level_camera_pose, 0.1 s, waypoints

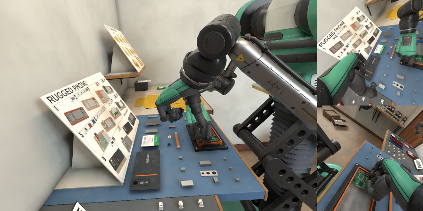R 144 328 538, 14 99 0, 1 0 -100, 6, tips 18 32 106, 18 63 108, 7 44 72, -10 41 64, -22 40 57. L 46 182 376, 11 99 11, 75 -1 -66, 36, tips 15 -12 112, 15 -82 113, 6 -44 74, -10 -40 66, -22 -39 59. Base. Camera 349, -3 32 95, 100 8 0
R536582385514599500501500400006t500500500i500500500m500500500r500500500l500500500 L511546344511599511575499434036t500500500i500500500m500500500r500500500l500500500 B500500500

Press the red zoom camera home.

R536581385515599500500500400006t500499500i500498500m500500501r500500501 L511546344511599511575499433036i501499501 B501501500
